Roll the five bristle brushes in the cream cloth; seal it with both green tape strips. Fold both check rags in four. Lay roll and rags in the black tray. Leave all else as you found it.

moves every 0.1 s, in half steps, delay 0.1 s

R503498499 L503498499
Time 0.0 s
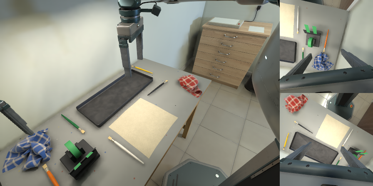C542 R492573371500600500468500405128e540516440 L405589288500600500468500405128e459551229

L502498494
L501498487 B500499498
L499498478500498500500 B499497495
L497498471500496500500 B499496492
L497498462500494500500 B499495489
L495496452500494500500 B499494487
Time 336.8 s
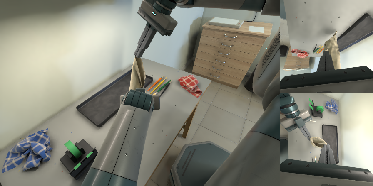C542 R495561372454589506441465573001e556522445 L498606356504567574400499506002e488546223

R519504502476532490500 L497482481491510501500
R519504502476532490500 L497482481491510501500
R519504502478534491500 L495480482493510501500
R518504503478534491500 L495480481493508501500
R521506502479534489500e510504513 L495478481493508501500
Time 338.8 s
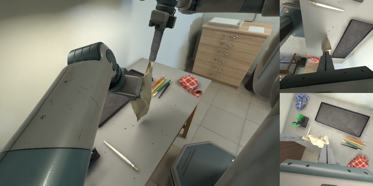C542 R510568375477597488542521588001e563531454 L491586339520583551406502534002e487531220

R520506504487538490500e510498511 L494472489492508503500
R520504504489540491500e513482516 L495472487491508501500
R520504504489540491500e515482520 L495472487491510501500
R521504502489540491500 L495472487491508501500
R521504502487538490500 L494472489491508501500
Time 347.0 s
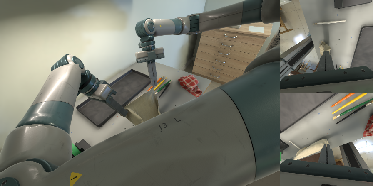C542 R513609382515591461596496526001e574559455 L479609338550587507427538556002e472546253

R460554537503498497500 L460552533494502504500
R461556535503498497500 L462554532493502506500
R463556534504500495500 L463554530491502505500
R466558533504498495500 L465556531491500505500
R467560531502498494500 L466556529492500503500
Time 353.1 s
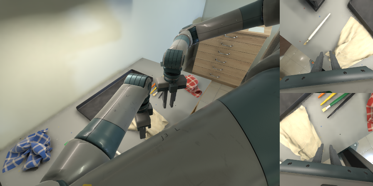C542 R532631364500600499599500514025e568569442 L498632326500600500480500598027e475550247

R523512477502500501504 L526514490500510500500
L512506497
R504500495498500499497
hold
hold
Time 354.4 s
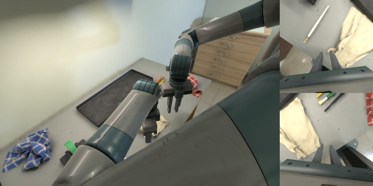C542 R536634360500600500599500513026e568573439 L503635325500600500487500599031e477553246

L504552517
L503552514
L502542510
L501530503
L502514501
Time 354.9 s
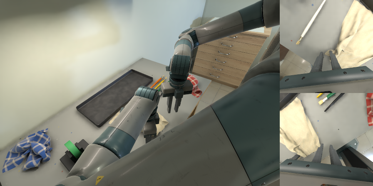C542 R536634360500600500599500513026e568573438 L503646328500600499487501599028e477559250

L503506499
hold
hold
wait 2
L502498501500500500495
L503498503500500500489
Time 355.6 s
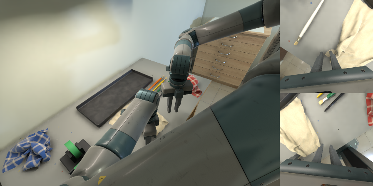C542 R536634360500600500599500513026e568573438 L503648328500600500487500599028e477560250

L502498505
L502498505500500500492
L500498504500500500492
L500498504500500500497
L502498505
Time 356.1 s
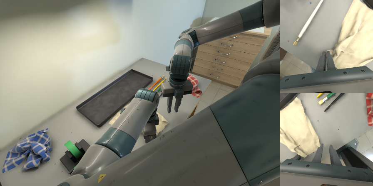C542 R536634360500600500599500513026e568573438 L503648329500600500487500599007e477560251

L503498503500500500505
hold
L502498501
hold
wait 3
L502498501500500500497
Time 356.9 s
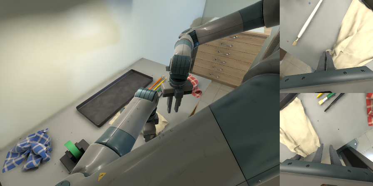C542 R536634360500600500599500513026e568573438 L503648329500600500487500599004e477560251

hold
L502498501500500500505
L503500499500500500504
hold
L503498499500502500495
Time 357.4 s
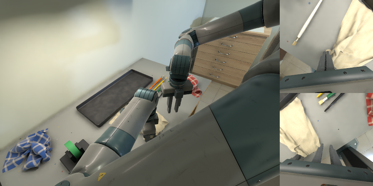C542 R536634360500600500599500513026e568573438 L503648330500600500487500599003e477560251

hold
hold
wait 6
R500500500500496500503 L503498499
R496502498500488500493 L502496494
R492504499500476500500 L501494487
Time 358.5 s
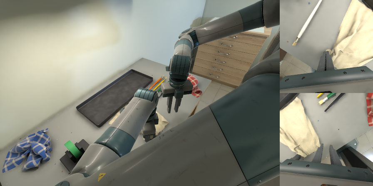C542 R536634360500600500599500514029e568573438 L503648329500600500487500599002e477560251

R488508497500466500487 L502492479
R484510497500460500500 L502492475
R482510497500456500496 L503492473
R482508497500454500500 L503494473
R483510495500454500500e481476494 L504494476
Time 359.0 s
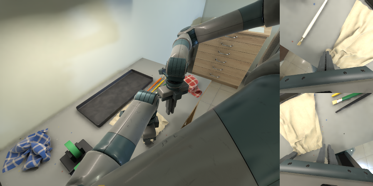C542 R532636359500600500591500540010e565570437 L503646325500600500487500599002e478558247

R482510492499454502500 L502496475
R480510491499456502490 L503496473
R482510492499456502500 L503500473
R482508492500458500500 L505500474499498502500
R486506492500466500500 L504500480
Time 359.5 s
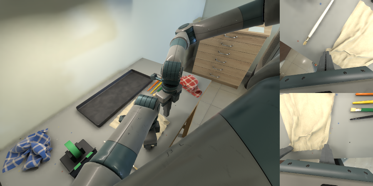C542 R528639358500600500572500569000e561566436 L503646319500600500487500599002e480555241

R492504494500476500500 L504500486
R497502497
hold
hold
hold
R502500501499500502514
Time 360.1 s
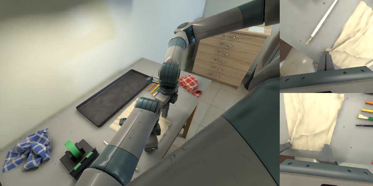C542 R526640357500600500562500578000e559564434 L503646317500600500487500599002e481555239

R504504502500500500538
R503512503
R503518503500500500527
R503528503
R503532503499500502503
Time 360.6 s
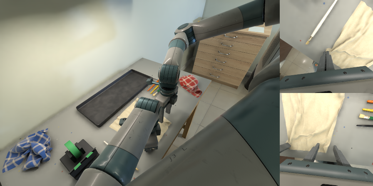C542 R526642357500600500562500578061e560565434 L503646317500600500487500599002e481555239

R503530503
R503522503
R502512501
hold
hold
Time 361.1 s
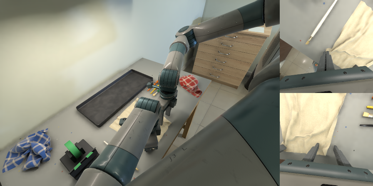C542 R526647358500600500562500578064e562568434 L503646317500600500487500599002e481555239

hold
R504498502
R508498506
R512500512
R518502519
R521502522
R523502523
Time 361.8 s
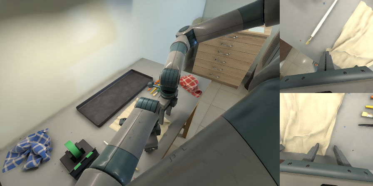C542 R527648359500600500562500578064e563569435 L503646317500600500487500599002e481555239

R523502523
R523502523
R524504526
R523502527
R523502527
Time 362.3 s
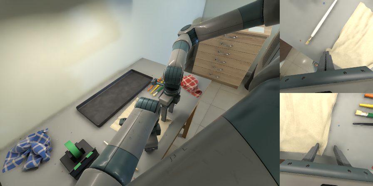C542 R531648364499600499562501578064e567569441 L503646317500600500487500599002e481555239

R525502528
R524502526
R526502526
R524502526
R524502526
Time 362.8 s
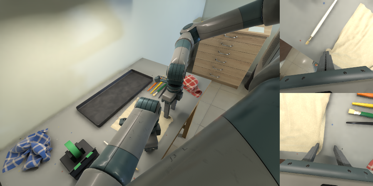C542 R535648369499600499562501578064e571569446 L503646317500600500487500599002e481555239

R524502526
R526502526
R525502528
R525502528
R524502526
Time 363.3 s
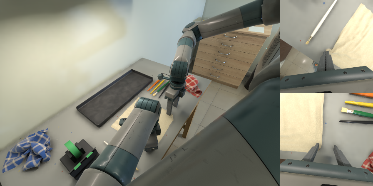C542 R540648374499600499562501578064e576568451 L503646317500600500487500599002e481555239

R522502525
R519502521
R513502514
hold
hold
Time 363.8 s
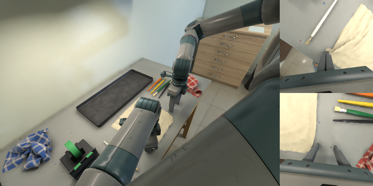C542 R543648379499600499562501578063e579568455 L503646316500600500487500599002e481555239

hold
hold
hold
R506492502500500500497
R507484505500500500490
R507466505
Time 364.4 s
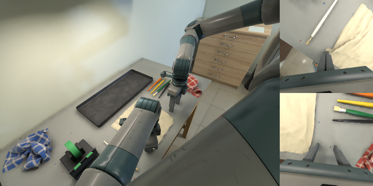C542 R544648379500600500562500578060e579568455 L503646317500600500487500599002e481555239

R507456505500500500497 L503498499
R505458504
R505468504
R503482503
R504490502
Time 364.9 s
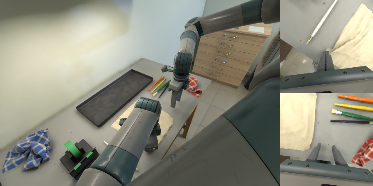C542 R544641380500600500562500578050e579564457 L503646316500600500487500599002e481555239

hold
hold
hold
L503498499500500500514
L502496494500500500520
L502482490
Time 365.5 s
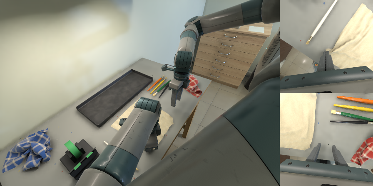C542 R544640380500600500562500578050e579563457 L503646316500600500487500599007e481555239

L502468486
L502460486
L501462487e497470486
L501474494
L501486498500500500505
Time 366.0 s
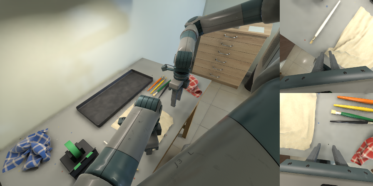C542 R544640380500600500562500578050e579563457 L503641314500600500487500599022e481551235

L503496499
hold
L503498499500500500497
hold
hold
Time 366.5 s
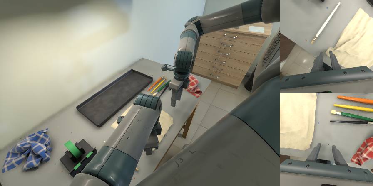C542 R544640380500600500562500578050e579563457 L503639313500600500487500599024e481549235

R498498499500500500497 L500496504500506500500
R494498498500500500490 L497492512500512500505
R487496494500500500494 L493488521500522500500
R480494491502500501493 L490484528500530500504
R473492491 L488482534500536500500
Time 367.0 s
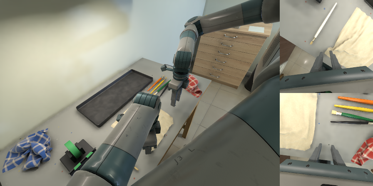C542 R543639380500600500562500578041e578563457 L502639315500600500493500600029e480549236

R472494490500500500493 L486482538500538500504
R472494490 L487482536500540500500
R472496490500500500492 L488482538499540502504
R469496491e477490483 L489484536499540502500
R466498492500500500492 L489486536500540500504
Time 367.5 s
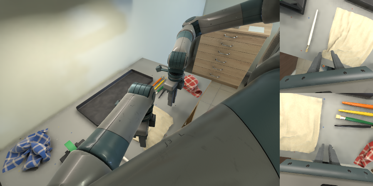C542 R537639377501600500562499578018e574562453 L499635322500600500521500598041e477549243

R465498491 L490488537500540500500
R467500490500500500496 L490490537502540501504
R466502492 L493494536502540501500
R467504495501500503495 L495496533500538500500
R474504495 L497496527500530500500
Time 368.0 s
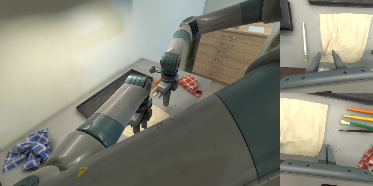C542 R529639375501600501562499578003e569561449 L496633330500600500550500587049e473548251

R481504498 L500498520500520500500
hold
L503498503500504500505
L502498501
L502498501500500500497
